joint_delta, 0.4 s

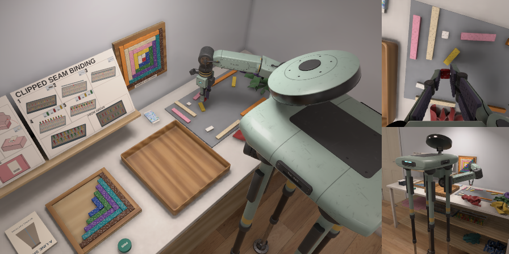R joints 67 105 -83 107 -74 93 23, 684 -91 118, 0 -1 -100, 33 -94 1, 21. Torso joints 602. Base. Camera -213 710 1203, 52 -42 -74, -61 -79 2

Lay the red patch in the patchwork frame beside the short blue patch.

R417524503562529472663490 B500500500
